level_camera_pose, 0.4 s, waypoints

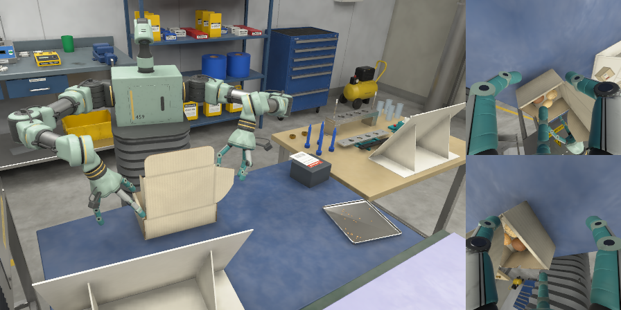R -305 679 898, 36 91 18, -78 19 60, 142, tips 0 -82 146, 71 40 146, -71 41 147. L 32 627 1041, -21 90 -39, 53 -22 -82, 80, tips 0 48 147, 42 -24 147, -41 -24 146. Base. Camera 764, 2 47 88, 100 -4 0
R424670475536591518422519560142t500500500i500500500m500500500 L508657510479590461553478418080t500500500i500500500m500500500 B500500500

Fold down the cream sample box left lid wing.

R424672474536591518423519560142 L508656500480589459558477422081i501500500
